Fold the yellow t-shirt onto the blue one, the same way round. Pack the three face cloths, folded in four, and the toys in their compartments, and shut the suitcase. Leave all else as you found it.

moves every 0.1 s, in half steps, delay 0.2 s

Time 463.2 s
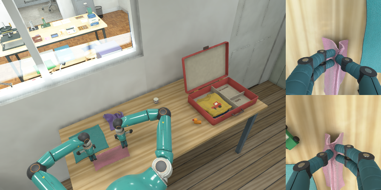C542 R435802455500600499539499408001t500492645i512510646m488511646e510734460 L383803433501600500461500592000t500512645i512496647m488496647e335737376

R484474537 L484472537498500502500e517488515
R484476537 L484474537e519484515
R492486525 L491484523e511494509
Le502502504
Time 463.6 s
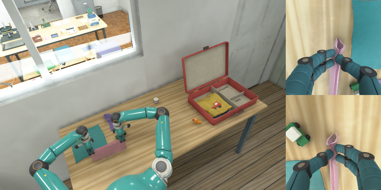C542 R432796463500600499540499408001t500492645i512510646m488511646e507733460 L380796441500600499461501592000t500512645i512496647m488496647e338735379

L498502500
hold
hold
hold
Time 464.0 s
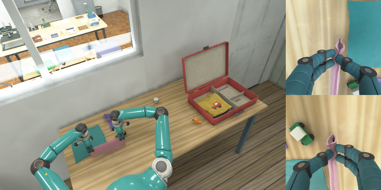C542 R431795465500600499540499408001t500492645i512510646m488511646e506732460 L379795443500600499461501592000t500512645i512496647m488496647e339734380

hold
hold
hold
hold
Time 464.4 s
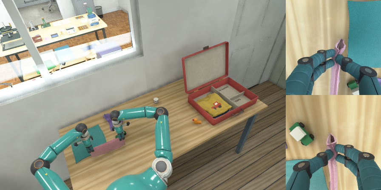C542 R431795465500600500540499408001t500492645i512510646m488511646e506732460 L379795443500600499461501592000t500512645i512496647m488496647e339734380

hold
hold
hold
hold
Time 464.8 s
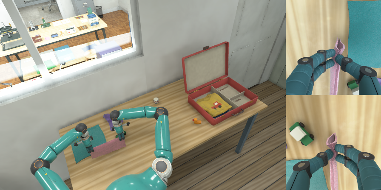C542 R431795465500600500540499408001t500492645i512510646m488511646e506732460 L379795443500600499461501592000t500512645i512496647m488496647e339734380

hold
hold
R502516494 L502518494
R505530488502500500500 L505532488502498500500
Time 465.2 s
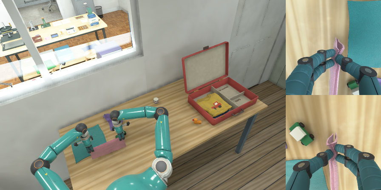C542 R431795465500600500540499408001t500492645i512510646m488511646e506732460 L379795443500600499461501592000t500512645i512496647m488496647e339734380

R507534486 L509536483
R507532484 L509534483
R507532482 L509532481
R509530479 L509530479
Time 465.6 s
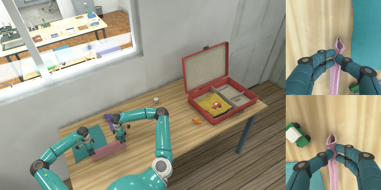C542 R432802462500600500540500408001t500492645i512510646m488511646e507735460 L381802440500600500460500592000t500512645i512496647m488496647e338737379

R509528477 L509528479
R509528477 L511528477
R511528477i500478489 L510528475
R510528475 L510528475
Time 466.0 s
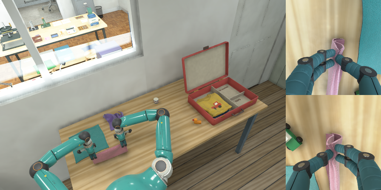C542 R434807457500600501539500408001t500492645i512510646m488511646e507736461 L383807436500600500460500592000t500512645i512496647m488496647e336738379

R510526475 L510526475
R512526475 L510526473e496500494
R512526475 L510524473
R510524475 L510522475
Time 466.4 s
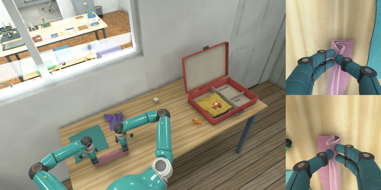C542 R436813452500600501539500408001t500492645i512510646m488511646e509739461 L385814430500600500460500592000t500512645i512496647m488496647e335741378

R510524473500498500500 L510526473
R512524473 L510522473
R512524473 L512522473
R512522473 L512522473
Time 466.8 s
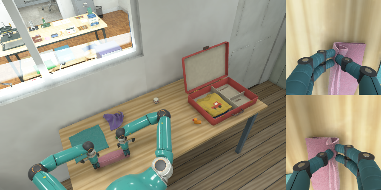C542 R439819445500600501540500408001t500492645i512510646m488511646e510741462 L388819423500600500460500592000t500512645i512496647m488496647e333742376

R512520471 L512522471
R512520471 L512520471
R512520471e498506502 L512520471
R512520473e496502500 L512518471e498506500
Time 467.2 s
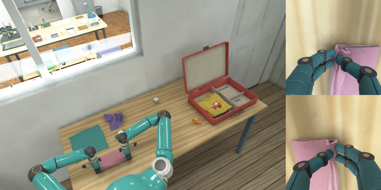C542 R441823440500600501540501408001t500492645i512510646m488511646e510743462 L390824418500600500460500592000t500512645i512496647m488496647e333744376

R507510484 L507510484
hold
hold
L500502498
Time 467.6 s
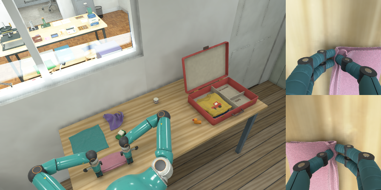C542 R443826435500600501540501408001t500492645i512510646m488511646e509743462 L392826414500600501460499592000t500512645i512496647m488496646e332745376

Rt500528482 Lt500472483m500522487
R502500498t500518489i500487493m500487493 L500500498t500482490i500513492m500512492
R502498498t500496498i500504499m500504499 L502498496t500501497i500492498m500492498
R502496496t500481500i500516500m500516500 L502498494t500515501i500479500m500478500
R502496496t500479501i500518501m500518501 L502498494t500518502i500476501m500477501
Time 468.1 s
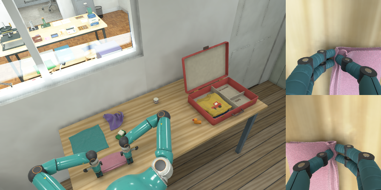C542 R444826435500600500540500408002t500491645i512511646m488511645e509743462 L393826413500600500460500592000t500512644i512496646m488495646e332745376

R502496496t500482501i500515501 L500496496t500517502m500482501
R502496496t500493501i500506501m500506501 L502496496500502498500t500507500i500492500m500492500
R502498496498502500500t500499500 L502496496t500501500m500498500
R502498496 L502496496
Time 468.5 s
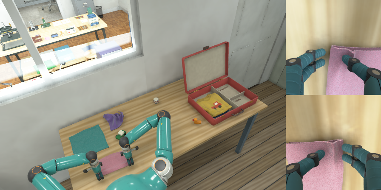C542 R444826434500600501540500408037t500472645i512527646m488526646e509743462 L393826412500600500460500592037t500528645i512474647m488474646e332745375

hold
Rm500499500
hold
hold
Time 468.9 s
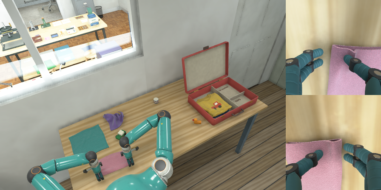C542 R444825434500600500539500408040t500471645i512528647m488528647e510743462 L393825411501600500461500592040t500529645i512472647m488472646e332744375

R500468502 L498470504
R498436504500498502500 L497438508
R494430506 L495428510500498502500
R491438509 L491436511
R481442513 L479440511e499468480
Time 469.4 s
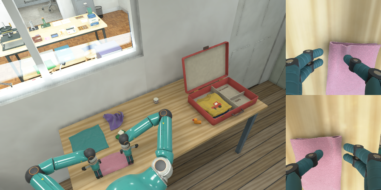C542 R444815435499600500540500408040t500471645i512528647m488528647e512738460 L392814413500600500460500592040t500529645i512472647m488472646e332739373

R469444516e482470493 L469442510e494468472
R459448517 L458444509
R449452519 L450446509
R439458522 L440450508
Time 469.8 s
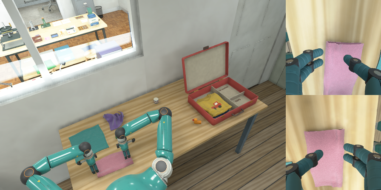C542 R439804438499600500540500408040t500471645i512528647m488528647e511733459 L387803415500600500460500592040t500529645i512472647m488472646e331734369

R439464522 L438456508
R461478515 L462474504
R488492505502500500500 L488492501
hold
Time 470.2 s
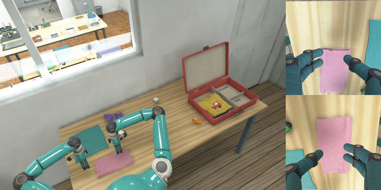C542 R426795442500600500540500408040t500471645i512528647m488528647e501730459 L375793416500600500460500592040t500529645i512472647m488472646e327731360

R502502500
hold
hold
R494502498500486500500t500493500i500507500m500508500
R488502495500472500500
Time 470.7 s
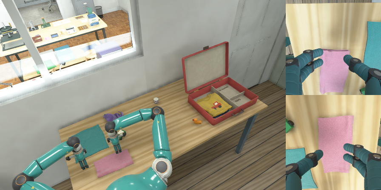C542 R426795442500600500540501408040t500471645i512528647m488528647e499729459 L374792416500600500460500592040t500529645i512472647m488472646e327731359

R488504493500466500500t500494500
R488506495500466500500
R488508495500466500500
R488510495500466500500i500501500
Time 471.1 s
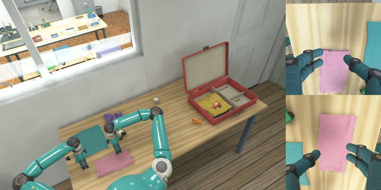C542 R424795441499600500555500417053t500464645i512534647m488534647e497731459 L375792416500600500460500592040t500529645i512472647m488472646e327731359

R488512495500466498500
R490514495500466498500e484502499
R490516495500466500500e488506501
R490516495500468500500e488512503
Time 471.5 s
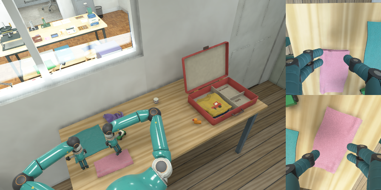C542 R421797440500600500575500434054t500464645i512535647m488535647e494733460 L375792416500600500460500592040t500529645i512472647m488472646e327731359

R490518495500468500500
R490520495500466500500
R490522495500466500500
R490522495502466500500
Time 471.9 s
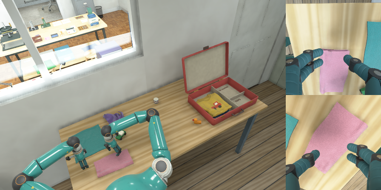C542 R419801439500600500589500455055t500464645i512535647m488535647e491735460 L375792416500600500460500592040t500529645i512472647m488472646e327730359

R490524495502466500500
R490524495500466500500
R492526497500468500500
R492528497500468500500
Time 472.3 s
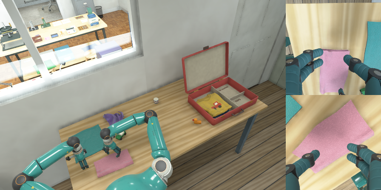C542 R417806437500600500598500480055t500464645i512535647m488535647e488739460 L375792416500600500460500592040t500529645i512472647m488472646e327730359

R492528497500466500500
R492528495500466500500
R492530497500466500500
R492534497500466500500
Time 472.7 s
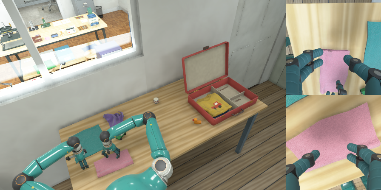C542 R415812437500600500600500506055t500464645i512535647m488535647e485743461 L375792416500600500460500592040t500529645i512472647m488472646e327730359

R492540497500468500500e484518499
R494544496500470500500
R496528496500480500500
R498508498
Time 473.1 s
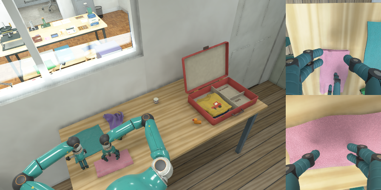C542 R413820436500600500595500532055t500464645i512535647m488535647e482747461 L375792416500600500460500592040t500529645i512472647m488472646e327730359

hold
hold
R500506502
R502514502
R502522500502502500500
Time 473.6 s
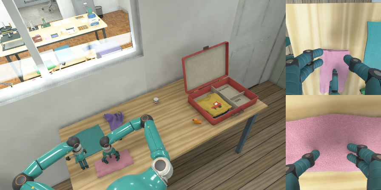C542 R412823435500600500592500540055t500464645i512535647m488535647e481749461 L375792416500600500460500592040t500529645i512472647m488472646e327730359

R500524500
R500520500
R500512502
R502510500
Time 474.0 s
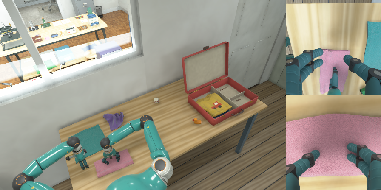C542 R413828435500600500592500539055t500464645i512535647m488535647e481752461 L375792416500600500460500592040t500529645i512472647m488472646e327730359

hold
R500508500
R500506500t500499500
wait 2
Ri500501500
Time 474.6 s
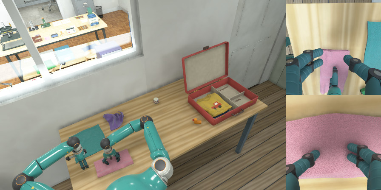C542 R413828435500600501592500539055t500464646i512536646m488536647e481752461 L375792416500600500460500592040t500529645i512472647m488472646e327731359

Rt500499501m500501501
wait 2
Rt500505500i500495500m500495500
hold
Rt500505500
Rt500505500i500495500m500495500
Rt500505500i500495500m500495500
Rt500506500i500495500m500495500
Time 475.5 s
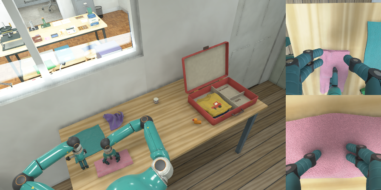C542 R413828435500600501592500539049t500467646i512533646m488533647e481752461 L375792416500600500460500592040t500529645i512472647m488472646e327731359

Rt500506500i500495500m500495500
Rt500506500i500495500m500495500
R502506500t500506500i500495500m500495500
Rt500506500i500495500m500495500
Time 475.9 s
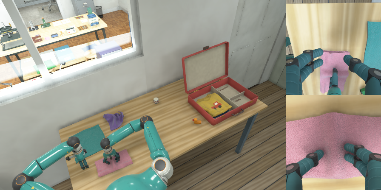C542 R412828435500600501592500539039t500472646i512529646m488529647e481752461 L375792416500600500460500592040t500529645i512472647m488472646e327731359

Rt500506500i500495500m500495500
Rt500506499i500495500m500495500
Rt500506499i500495500m500495500
Rt500506500i500495500m500495500
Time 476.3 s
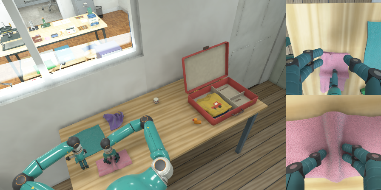C542 R413828435500600501592500539029t500478646i512524646m488525646e481752461 L375792416500600500460500592040t500529645i512472647m488472646e327731359

Ri500495500m500495500
R500508500t500505500i500495500m500495500
Rt500506500i500495500m500495500
Rt500506500i500495500m500495500
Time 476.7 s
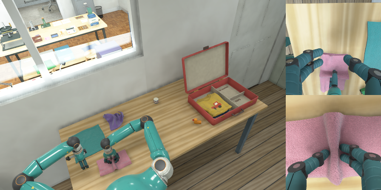C542 R413828435500600501592500539019t500484646i512519646m488520646e481752461 L375792416500600500460500592040t500529645i512472647m488472646e327731359

R502506502t500506500i500495500
Rt500501499i500495500m500495500
Rt500500499i500494500m500495500
Ri500494500m500495500
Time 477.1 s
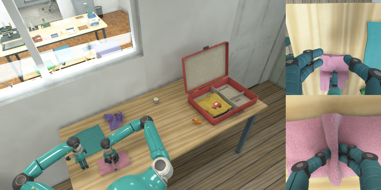C542 R413828435500600500592500539011t500488646i512516647m488516647e481752461 L375792416500600500460500592040t500529645i512472647m488472646e327731359

Ri500494500m500495500
Ri500498500m500494500
Ri500499499
Ri500497499m500498499
Rt500512495i500489496m500491496
R498506498t500523488i500480491m500482491
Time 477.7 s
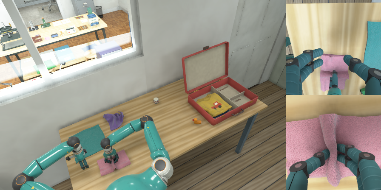C542 R413828436500600501592500539010t500486646i512513647m488512647e481752461 L375792416500600500460500592040t500529645i512472647m488472646e327731359

Rt500530482i500475487m500476488
R500506500i500476488
hold
R500506500
hold
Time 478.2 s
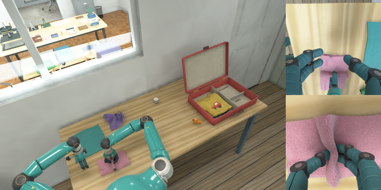C542 R413828435500600501592500539005t500488644i512510646m488510646e481752461 L375792416500600500460500592040t500529645i512472647m488472646e327731359

hold
R500508500
hold
R500506500
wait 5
R500508500
hold
hold
hold
R500478500
R500456500498498500500
R500444500
R500442498
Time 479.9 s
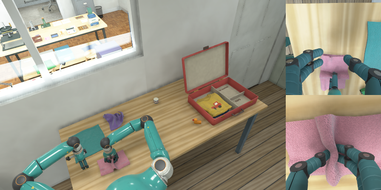C542 R413825435500600500592500539005t500489644i512510646m488510646e481751461 L375792416500600500460500592040t500529645i512472647m488472646e327731359

R500438500
R500434500 L500500500
R500432502
R502436504
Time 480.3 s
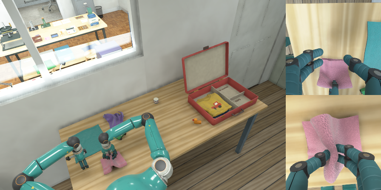C542 R413812435500600500592500540005t500489644i512510646m488510646e483745461 L375792416500600500460500592040t500529645i512472647m488472646e327731359

R502440504
R502444504500502500500e506468494
R502456504500506500500e505470492
R502464504498512500500
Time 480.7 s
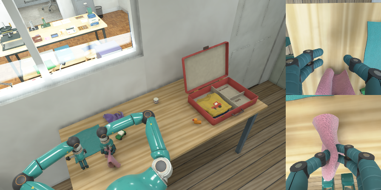C542 R413798436500600500592500540005t500489644i512510646m488510646e484738460 L375792416500600500460500592040t500529645i512472647m488472646e327730359

R504470506498522500500
R507470510500530500500
R509474509500534500500
R509474511500534500500
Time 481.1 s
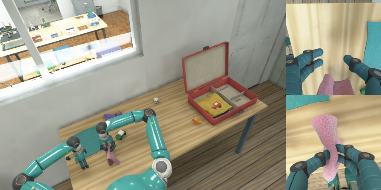C542 R414790437500600499596501528004t500489644i512510646m488510646e486733458 L375792416500600500460500592040t500529645i512472647m488472646e327731359

R511476515500534500500
R513478517500534500500
R515476519500536500500
R515478519500534500500
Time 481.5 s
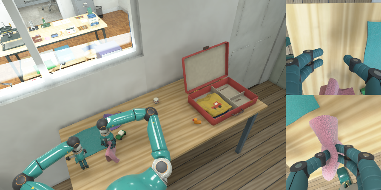C542 R416784441500600500600500499004t500489644i512510646m488510646e490729458 L375792416500600500460500592040t500529645i512472647m488472646e327731359

R517480521500534500500t500527484
R520480525500534500500
R522480527500534500500
R522482527500534500500
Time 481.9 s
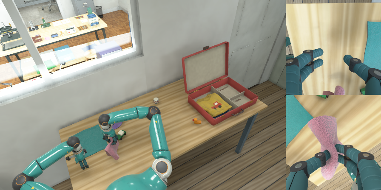C542 R420779446500600500596500473004t500489644i512510646m488510646e494726457 L375792416500600500460500592040t500529645i512472647m488472646e327731359

R524484529500534500500e524488496
R526486530500534498500e526488496
R526488532500534500500e526492496
R526490534500534500500e526498498
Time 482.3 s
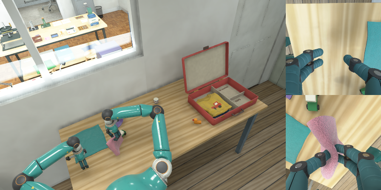C542 R425775451500600500587500451004t500489644i512510646m488510646e499725457 L375792416500600500460500592040t500529645i512472647m488472646e327731359

R528488536500534500500e526498498
R528488536500532500500e528494496
R532494536500532500500
R533494538500534500500
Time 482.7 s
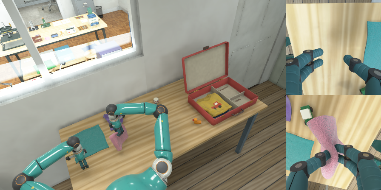C542 R431773459500600500572500431003t500489644i512509646m488510646e505723456 L375792416500600500460500592040t500529645i512472647m488472646e327730359

R533496542500534500500
R531498540500532500500
R520500523500520500500
hold
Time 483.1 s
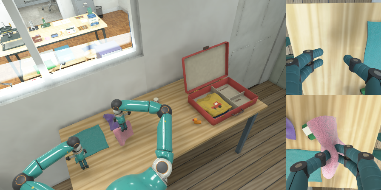C542 R438772468500600500552500415003t500489644i512509646m488509646e511723456 L375792416500600500460500592040t500529645i512472647m488472646e327730359

R500500500
hold
hold
hold
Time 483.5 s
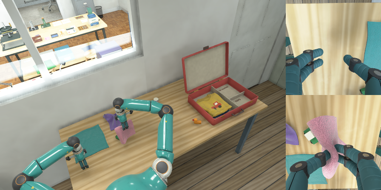C542 R440772470500600500548500412003t500489644i512509646m488509646e513724456 L375792416500600500460500592040t500529645i512472647m488472646e327730359

hold
hold
hold
hold
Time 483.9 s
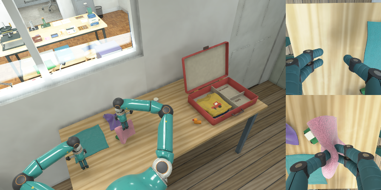C542 R440772470500600500548500412003t500489644i512509646m488509646e513724456 L375792416500600500460500592040t500529645i512472647m488472646e327730359

hold
hold
hold
hold
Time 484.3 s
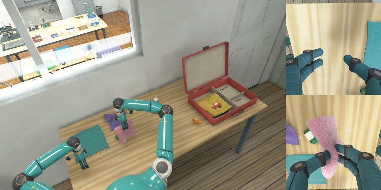C542 R440772470500600500548500412003t500489644i512509646m488509646e513724456 L375792416500600500460500592040t500529645i512472647m488472646e327730359

hold
hold
hold
hold
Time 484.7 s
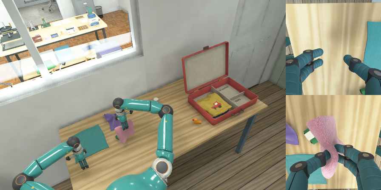C542 R440772470500600500548500412003t500489644i512509646m488509646e513724456 L375792416500600500460500592040t500529645i512472647m488472646e327730359

hold
hold
B500499500
B500497500
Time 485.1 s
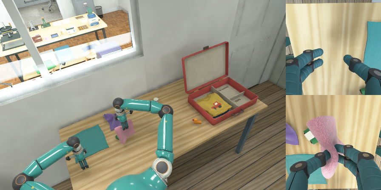C542 R440772470500600500548500412003t500489644i512509646m488509646e513724456 L375792416500600500460500592040t500529645i512472647m488472646e327730359

B500495500
B500494500
B500493500
B500492500
